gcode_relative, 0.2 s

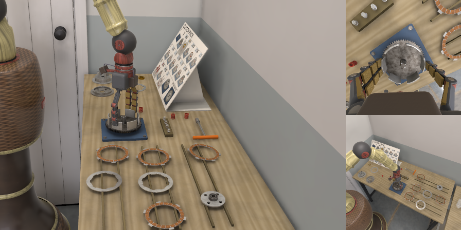R 527 -200 877, 0 0 -100, -42 -91 0, 114. Base. Camera 556 -1539 1544, 10 89 -44, 99 -8 6

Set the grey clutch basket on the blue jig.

G91 G1 X-0.4 Y-0.1 Z-1.8 A0.0 B0.0 C0.0 S124.7
